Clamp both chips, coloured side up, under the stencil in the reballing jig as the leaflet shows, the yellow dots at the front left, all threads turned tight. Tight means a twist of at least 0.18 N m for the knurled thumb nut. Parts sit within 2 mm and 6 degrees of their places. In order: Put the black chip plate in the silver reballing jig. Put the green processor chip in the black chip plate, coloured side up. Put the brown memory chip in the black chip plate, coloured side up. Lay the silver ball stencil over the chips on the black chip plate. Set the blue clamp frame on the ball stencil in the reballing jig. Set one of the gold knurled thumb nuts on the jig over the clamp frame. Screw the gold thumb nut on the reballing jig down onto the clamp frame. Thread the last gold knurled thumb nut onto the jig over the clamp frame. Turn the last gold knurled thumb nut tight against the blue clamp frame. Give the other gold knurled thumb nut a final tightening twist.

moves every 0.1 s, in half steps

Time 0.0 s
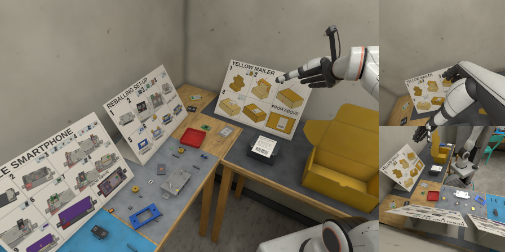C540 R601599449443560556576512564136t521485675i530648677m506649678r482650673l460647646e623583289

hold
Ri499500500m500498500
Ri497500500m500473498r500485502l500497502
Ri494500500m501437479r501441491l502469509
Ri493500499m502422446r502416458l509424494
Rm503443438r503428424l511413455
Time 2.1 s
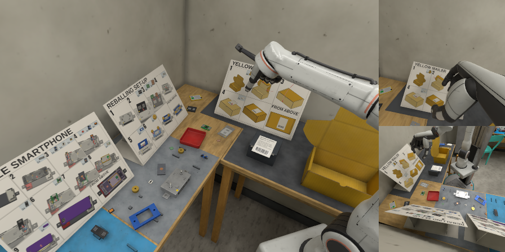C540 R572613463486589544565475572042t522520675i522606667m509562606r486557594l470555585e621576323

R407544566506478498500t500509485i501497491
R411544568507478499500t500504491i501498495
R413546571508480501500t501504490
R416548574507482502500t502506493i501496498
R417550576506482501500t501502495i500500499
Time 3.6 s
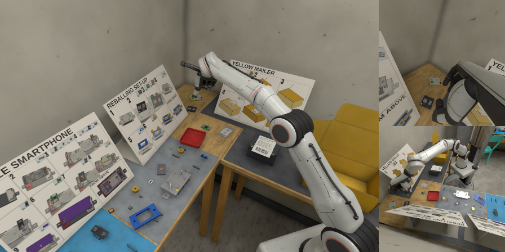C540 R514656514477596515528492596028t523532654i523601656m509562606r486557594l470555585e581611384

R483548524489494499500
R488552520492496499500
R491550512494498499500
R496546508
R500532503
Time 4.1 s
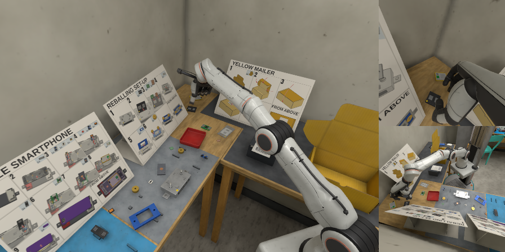C540 R511669517478597508525498597028t523532654i523601656m509562606r486557594l470555585e576629393

hold
R502498499
hold
hold
hold
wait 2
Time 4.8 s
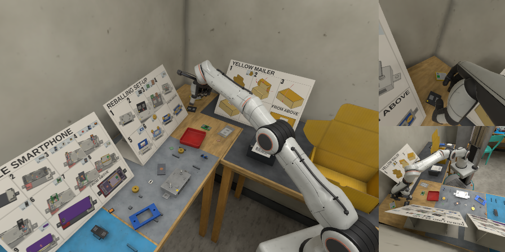C540 R511671518478597509525497597028t523532654i523601656m509562606r486557594l470555585e576628393

hold
hold
hold
R505496496
R506496495
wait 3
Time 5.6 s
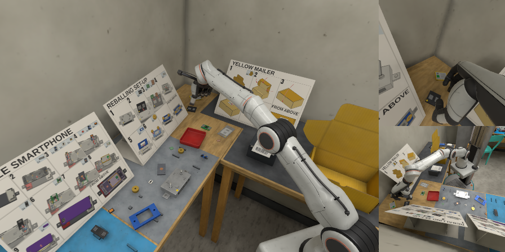C540 R511671517478597509525497597028t523532654i523601656m509562606r486557594l470555585e577626392

hold
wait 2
R507494492
R510492484
R518490471
R523494461
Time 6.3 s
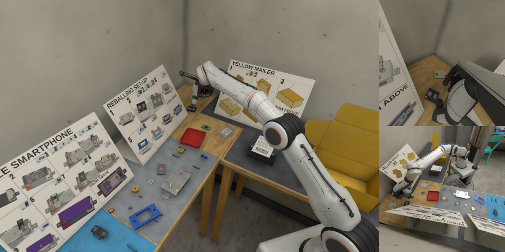C540 R513670513478597509525497597028t523532654i523601656m509562606r486557594l470555585e579618388

R527494456
R525498457
R520504467497498500500
R510510484
R497514510
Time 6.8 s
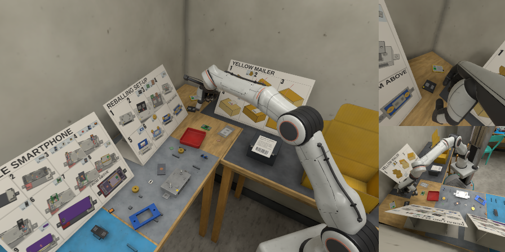C540 R518671505478597508525498597028t523532654i523601656m509562606r486557594l470555585e584605380

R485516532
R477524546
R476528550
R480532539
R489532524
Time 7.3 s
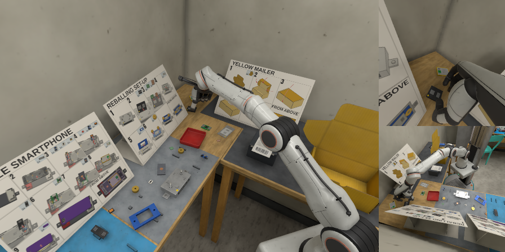C540 R512680517478597507525499597028t523532654i523601656m509562606r486557594l470555585e578623391

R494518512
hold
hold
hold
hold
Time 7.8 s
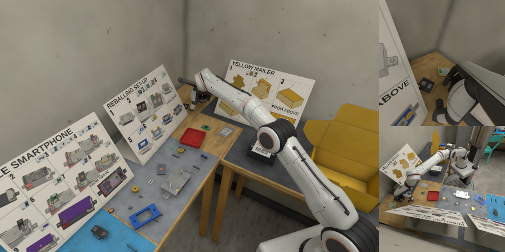C540 R511681518478597507525498597028t523532654i523601656m509562606r486557594l470555585e577626392

hold
hold
hold
hold
R502476499
R502454499
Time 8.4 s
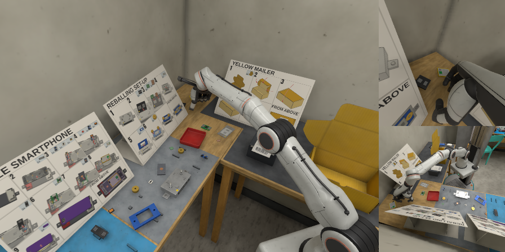C540 R511680518478597507525498597028t523532654i523601656m509562606r486557594l470555585e577627392

R503446498
R503458498500498500500
R503476498
hold
hold
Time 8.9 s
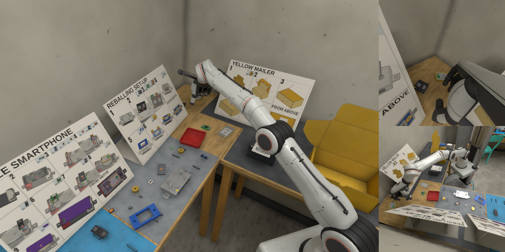C540 R511671518478597508524498597028t523532654i523601656m509562606r486557594l470555585e576629393

hold
Ri500501501
Rt518508504i499513506m500500507r500500501
Rt551535500i501544511m498515545r500497520l500499506
Rt568563484i504577498m496577572r496534566l495511541
Rt553583462i512581479m497640540r488606569l484559562
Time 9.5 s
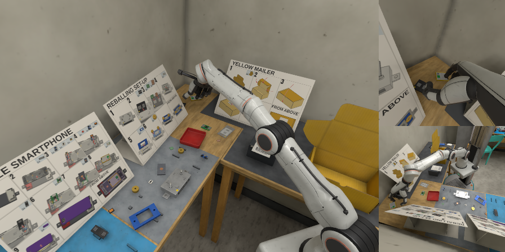C540 R511671518478597508524498597029t572562656i523646667m506578654r485555621l472555597e577629393

Rt511584448i512556472m500639492r490649519l471609534
Rt486558462i511525481l474601500
R503496498t482529480i505505495m501516488r501539481l491556481
Rt491503502i497485515m500488510r501502498l500517488
Rt497480514i487445537m499437530r501468520l502496503
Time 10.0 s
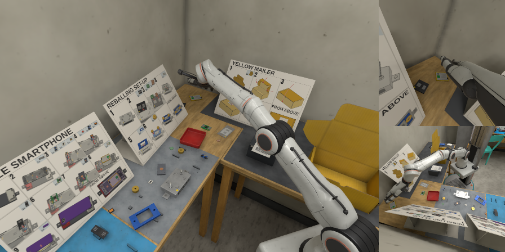C540 R511671518478597508524498597032t581644608i535693649m506703658r476695649l443668628e577629394

Rt487459520i487401539m500377503r505400514l509446519
Rt470442512i494385520m502369451r509367466l521396494
Rt455439495i499425503m504415433r509397431l523401454
Rt467457492i501466495m502474454r505459434l509443443
Rt481476493i499496499r501495471l506486464
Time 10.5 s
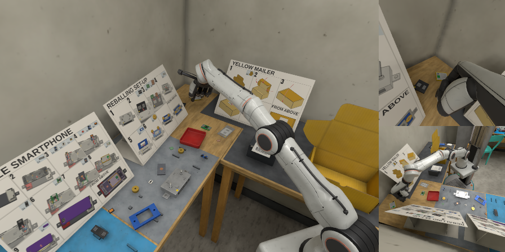C540 R511671518478597508524498597000t537568618i524575679m508562613r486557599l466554594e577629393

Rt490493496i500497499m500500493r500500491l505500491
Rt495496497i500494498m501500493l502501494
R502494499503498500500i501493498l502501495
R500492500506496501500
R498490501508492501500
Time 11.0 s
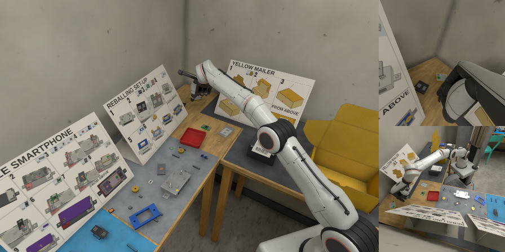C540 R511670518478597509522496597000t530563614i524569677m509562606r486557594l469555585e577627392

R498492504514486502500
R495492507524476501500
R489494509530466499500
R484496512530456496500
R481498518528452496500
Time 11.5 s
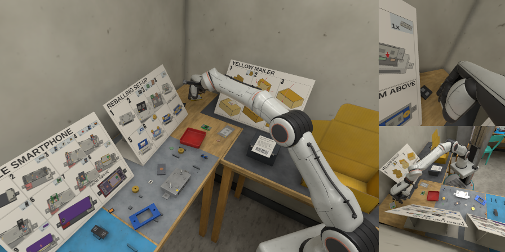C540 R507669522475594523491474596000t530563614i525568677m509562606r486557594l469555585e583613387

R485498520525456496500
R488500517520462497500
R491500515519468498500
R493500513516472498500
R491500512513472497500
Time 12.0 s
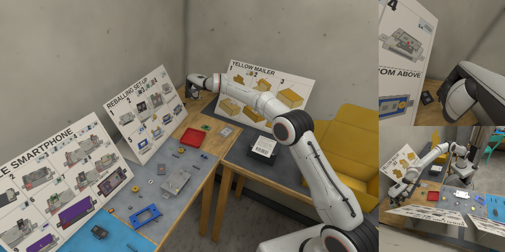C540 R502670526472591531460460582000t530563614i525568677m509562606r486557594l469555585e586615390

R491502512513472497500
R493506513513472497500
R490508513513470497500
R490514513512472499500
R493518511508478501500
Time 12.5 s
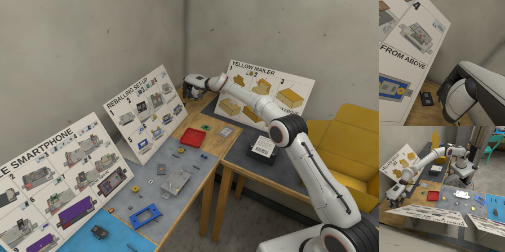C540 R499673530468589533439454564000t530563614i525568677m509562606r486557594l469555585e587624397

R497512505506486501500
hold
R502498499
hold
hold
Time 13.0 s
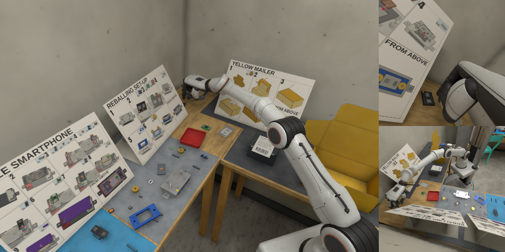C540 R499675531466588533436453561000t530563614i525568677m509562606r486557594l469555585e587628399

hold
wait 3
R493514491
R482530484498500501500
R482534484
R490528490
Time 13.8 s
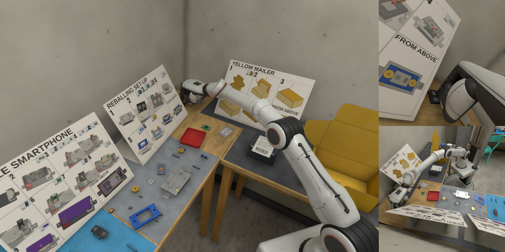C540 R496680529466588532437453561000t530563614i525568677m509562606r486557594l469555585e586628398

R495518494500500500500
R499514496
R503506498
R503502498
hold
hold
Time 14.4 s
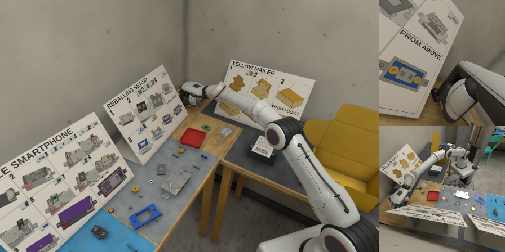C540 R495683528466588532437453561000t530563614i525568677m509562606r486557594l469555585e586628398

R511500491
R520500484
R527500479
R528498478
R531498478i500498499
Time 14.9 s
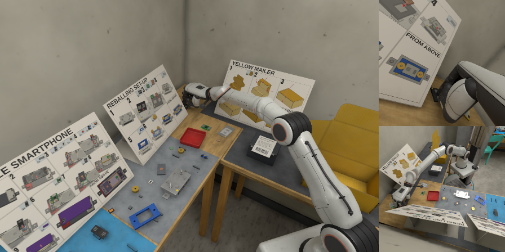C540 R500683524466588533437453561000t530563614i524569677m509562606r486557594l469555585e588621395

R531500478
R528500478i500498499
R528500478i499500500
R528498478i499501500
R528498478
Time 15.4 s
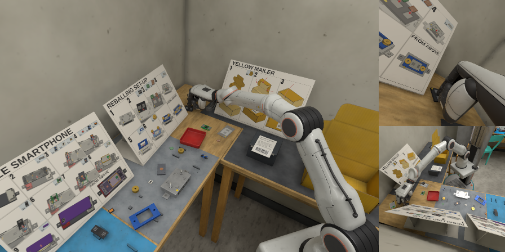C540 R507683519466588533437453561000t530563614i524569677m509562606r486557594l469555585e592612390

R528500478i500499500
R525498480i499502501
R516498488i499501500
R506500495i501495498
hold
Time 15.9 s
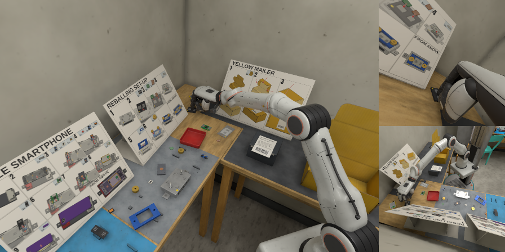C540 R512683516466588532437453561000t530563614i524570677m509562606r486557594l469555585e595608388

Ri501494498
Ri499500500
Ri499500500
Ri500499500
R502492499
R502472499i500497499
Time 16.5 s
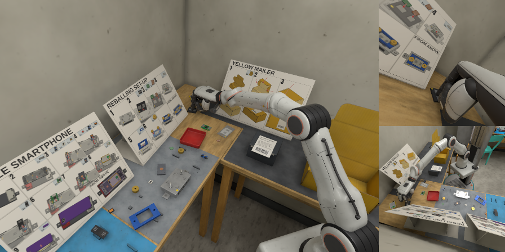C540 R512683516466588532436453561000t530563614i524567677m509562606r486557594l469555585e595608388

R502450499
R502436499i500501500
R502444499
R502468499
hold
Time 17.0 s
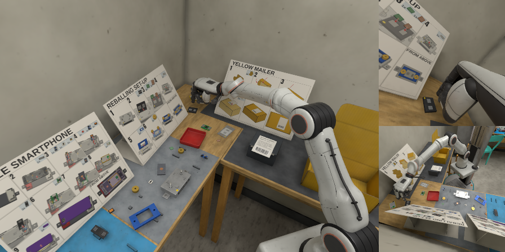C540 R512671516466588532437453561000t530563614i525567676m509562606r486557594l469555585e596605385

Ri500499500
hold
Rt500500501i500501501
Rt500501515i498518505
Rt496483547i496543506
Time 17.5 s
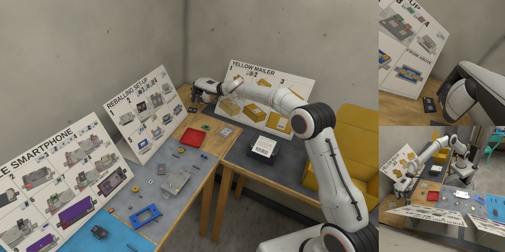C540 R512671516466588532436453561000t530563615i525568677m509562606r486557594l469555585e596605385

Rt493446560i496560503
Rt493429545i499556498l501501500
Rt496441517i501539495
Rt498468499i501522495
Rt499487497
